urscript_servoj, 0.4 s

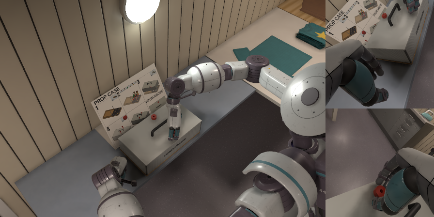R joints 104 20 -82 91 111 -75 -64, 620 134 934, 0 2 -100, -65 76 1, 30, tips 21 33 153, 30 84 154, 6 82 154. L joints 86 92 -65 110 109 -51 -35, 591 493 969, 1 0 -100, -71 70 -1, 34, tips 21 -31 154, 30 -85 155, 6 -86 155. Torso joints 435. Base. Camera -3 802 2230, 46 -44 -77, -68 -73 0
servoj([1.8201, 0.3572, -1.4318, 1.5905, 1.9359, -1.3098, -1.1251]) # right
rq_move(190) # right
set_thumb([0.021, 0.033, 0.153]) # right
set_index([0.030, 0.084, 0.154]) # right
set_middle([0.006, 0.082, 0.154]) # right
servoj([1.4983, 1.6082, -1.1334, 1.9172, 1.9037, -0.8875, -0.6106]) # left
rq_move(182) # left
set_thumb([0.021, -0.031, 0.154]) # left
set_index([0.030, -0.085, 0.155]) # left
set_middle([0.006, -0.086, 0.155]) # left
set_torso([0.435])
set_base([0.000, 0.000, 0.0000])

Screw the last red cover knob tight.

servoj([1.8309, 0.4386, -1.4630, 1.7190, 1.8040, -1.0925, -0.7466]) # right
rq_move(208) # right
set_thumb([0.021, 0.036, 0.153]) # right
set_index([0.030, 0.078, 0.154]) # right
set_middle([0.006, 0.076, 0.154]) # right
set_middle([0.006, -0.085, 0.155]) # left
set_base([0.000, 0.000, -0.0002])
